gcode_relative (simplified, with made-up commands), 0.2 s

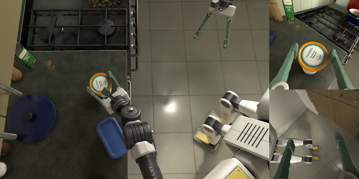R 471 -34 132, -31 69 -66, 94 13 -30, 124. L 724 432 130, 85 -18 -49, -21 -98 0, 96. Camera 437 559 1030, 17 -21 -96, -77 -63 1

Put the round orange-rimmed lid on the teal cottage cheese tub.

T2 G91 G1 X1.5 Y-0.2 Z-2.5 A0.5 B2.6 C0.4 S93.0
